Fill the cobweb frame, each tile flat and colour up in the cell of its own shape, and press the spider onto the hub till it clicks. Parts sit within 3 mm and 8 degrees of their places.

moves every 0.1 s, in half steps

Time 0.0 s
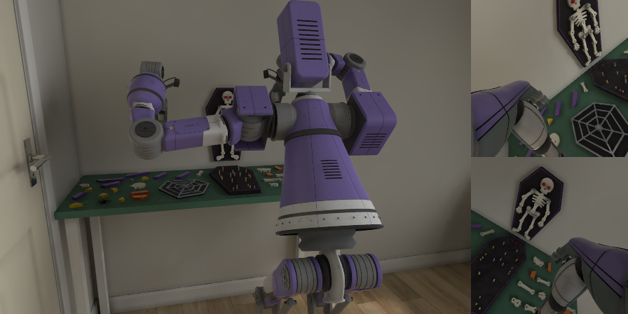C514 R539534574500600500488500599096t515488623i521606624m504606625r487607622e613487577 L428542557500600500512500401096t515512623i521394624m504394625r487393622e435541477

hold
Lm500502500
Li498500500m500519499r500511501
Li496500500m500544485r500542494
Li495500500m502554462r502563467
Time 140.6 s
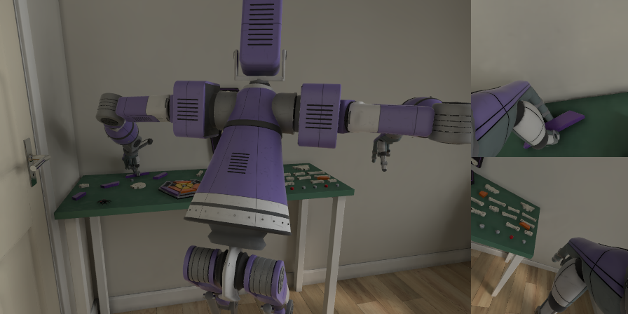C514 R633574535500600500512500599072t515488623i515606624m506544574r490540566e626521436 L381610617514598511560500420009t515470624i515438626m506456574r490460566e393525527

L500500500t501487496i502513495r500500497
L500492500t501486496i502513496m500500497r500500497
L500482500t501485496m500500497r500500497
L500468500m500500497r500500497e497502481
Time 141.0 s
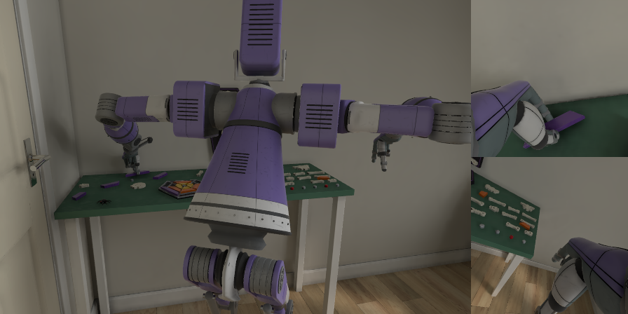C514 R633574535500600500512500599072t515488623i515606624m506544574r490540566e626521436 L381608617514598510560500420007t515469624i515438625m506456570r490460562e392525526

L500464500m500500497r500500497e497502477
L500476500t501487496i502513495m500500497r500499497
hold
Lm500500497r500499498
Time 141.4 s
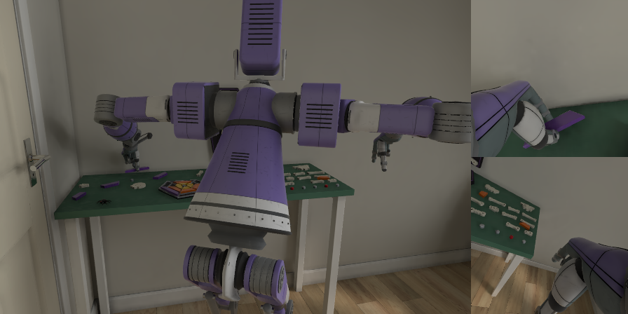C514 R633574535500600500512500599072t515488623i515606624m506544574r490540566e626521436 L381604616514598510560500420007t515469624i515439625m506456567r490459558e392525523

hold
L503496499i502513496m500500497r500499498
L506486492500506500500
L512478483500516500500
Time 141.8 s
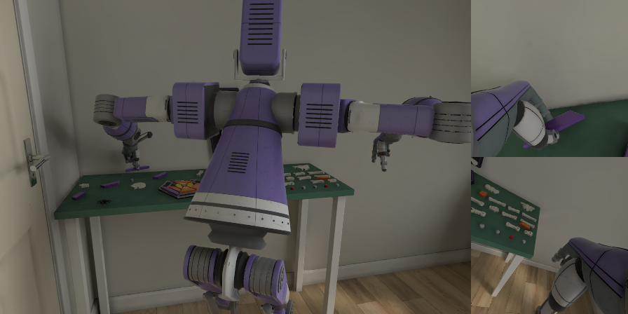C514 R633574535500600500512500599072t515488623i515606624m506544574r490540566e626521436 L381602616514598510559500419007t515469624i515438625m506456564r490458556e392525522

L526482466500538500500
L539486452500558500500e494498445
L546492446500568500500e496504450
L550496448500574500500e499514458
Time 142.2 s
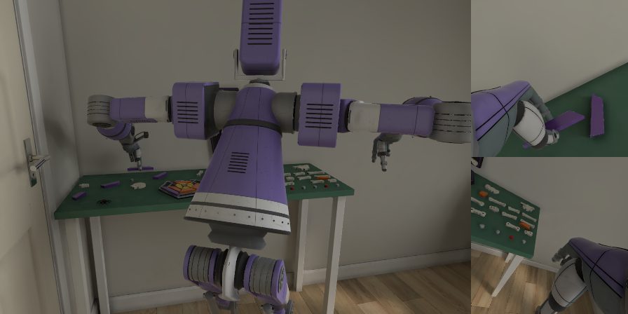C514 R633574535500600500512500599072t515488623i515606624m506544574r490540566e626521436 L390599605516599503519500402007t515469624i515438625m506456564r490458556e391525512

L550500452499576497500e501524474
L552500453499580497500e502528481
L553500456501582498500e502526495
L555500457498584499500e503524508
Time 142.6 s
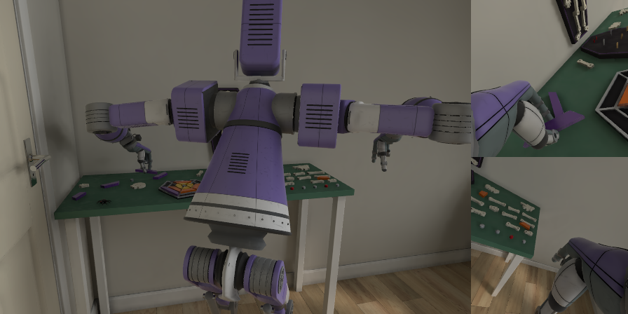C514 R633574535500600500512500599072t515488623i515606624m506544574r490540566e626521436 L401599595516599494462500408007t515469624i515438625m506456564r490458556e391530507

L551498464498584499500e502512529
L552500468498584499500e502500540
L553500471498584499500e503496547
L552500473498584499500
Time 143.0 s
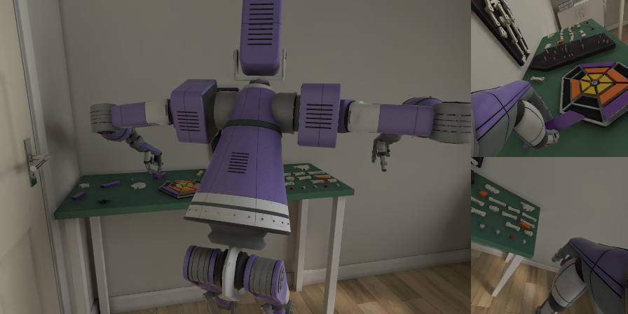C514 R633574535500600500512500599072t515488623i515606624m506544574r490540566e626521436 L412599588508599486415499447007t515469624i515438625m506456564r490458556e391531514

L548498480498584499500
L547500484498582499500
L547500488498582499500
L546500490500582500500
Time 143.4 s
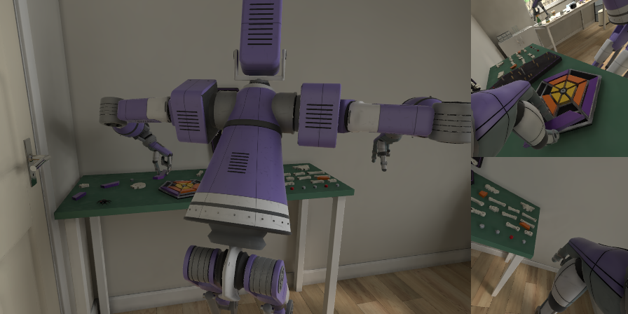C514 R633574535500600500512500599072t515488623i515606624m506544574r490540566e626521436 L421599585499599483400500505007t515469624i515438625m506456564r490458556e393527529

L546500496500582500500
L547500499499584502500
L544500505499582502500
L541500507500580500500
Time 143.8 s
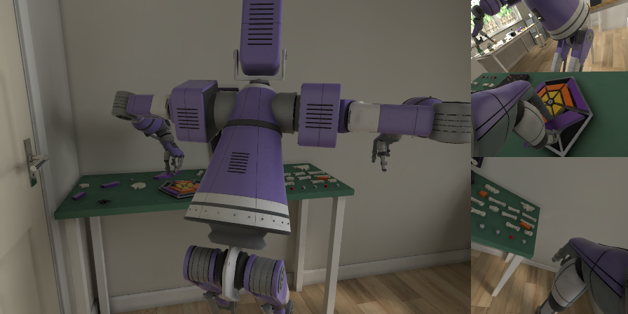C514 R633574535500600500512500599072t515488623i515606624m506544574r490540566e626521436 L429599585489598486417499555007t515469624i515438625m506456564r490458556e399523545

L541500512500582500500
L539504515500580500500
L536510518500574500500
L528514521500562500500
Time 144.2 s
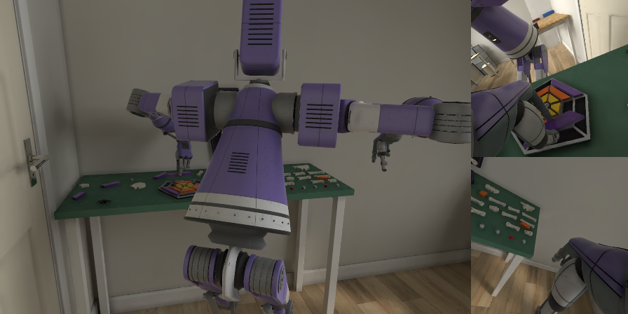C514 R633574535500600500512500599072t515488623i515606624m506544574r490540566e626521436 L438601589483598495467499595007t515469624i515438625m506456564r490458556e409522559

L517514516500542500500
L508512510500520500500
L502508505500508500500
hold
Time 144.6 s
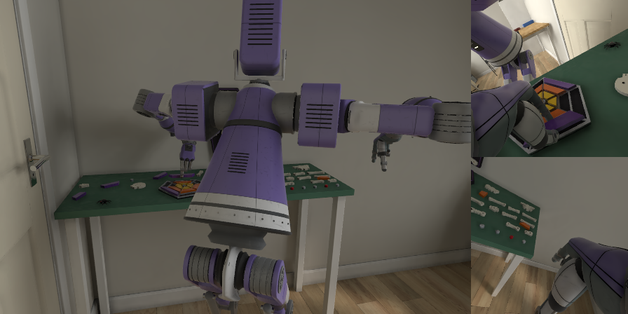C514 R633574535500600500512500599072t515488623i515606624m506544574r490540566e626521436 L440603591483599498482499598007t515469624i515438625m506456564r490458556e413523564

hold
L500510500501498503500
L502518501t502486496m500499499r500499500
L502522501499500502500
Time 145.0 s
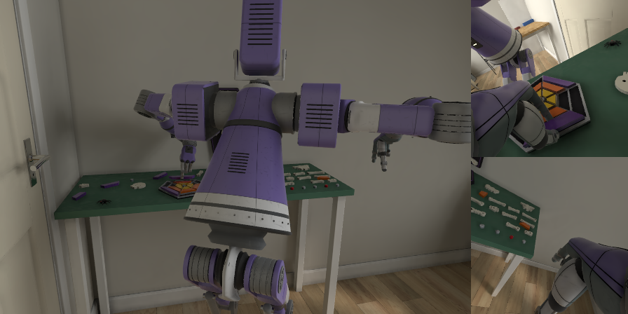C514 R633574535500600500512500599072t515488623i515606624m506544574r490540566e626521436 L440606592482598498482499598007t515469624i515438625m506455563r490457556e414523565

L500518500t502490497i502510497
L499510502t500497499i500503499m500501500
Lt500501500i500499500m500501501r500501500
Lt500501500i500499500
